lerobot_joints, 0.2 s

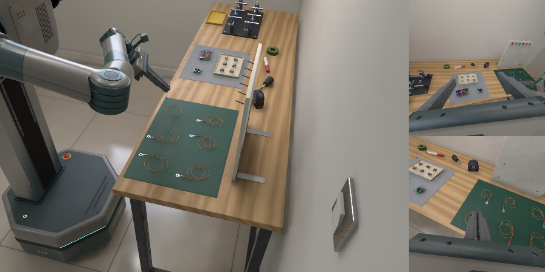R joints 82 8 -99 124 -144 94 101, 540 92 125, 65 18 -74, 27 -96 0, 3. L joints -24 65 76 121 -79 85 13, 427 559 409, 81 -29 -51, -18 -95 27, 128. Torso joints 696. Base. Camera 858 -934 887, -11 72 -69, 98 20 5
{"right_j1.pos": 82.5, "right_j2.pos": 8.4, "right_j3.pos": -99.4, "right_j4.pos": 124.4, "right_j5.pos": -143.6, "right_j6.pos": 94.3, "right_j7.pos": 101.2, "right_grip.pos": 3, "left_j1.pos": -24.0, "left_j2.pos": 64.9, "left_j3.pos": 76.5, "left_j4.pos": 121.5, "left_j5.pos": -79.2, "left_j6.pos": 84.5, "left_j7.pos": 13.1, "left_grip.pos": 100, "t1.pos": 696.5, "forward.pos": 0.0, "left.pos": 0.0, "turn_left.pos": 0.0}

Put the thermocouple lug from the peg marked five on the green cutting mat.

{"right_j1.pos": 78.9, "right_j2.pos": 8.5, "right_j3.pos": -101.8, "right_j4.pos": 120.1, "right_j5.pos": -146.4, "right_j6.pos": 90.6, "right_j7.pos": 99.6, "right_grip.pos": 0, "left_j1.pos": -24.0, "left_j2.pos": 64.9, "left_j3.pos": 76.5, "left_j4.pos": 121.4, "left_j5.pos": -79.2, "left_j6.pos": 84.5, "left_j7.pos": 13.1, "left_grip.pos": 100, "t1.pos": 696.5, "forward.pos": 0.2, "left.pos": -0.2, "turn_left.pos": 0.0}
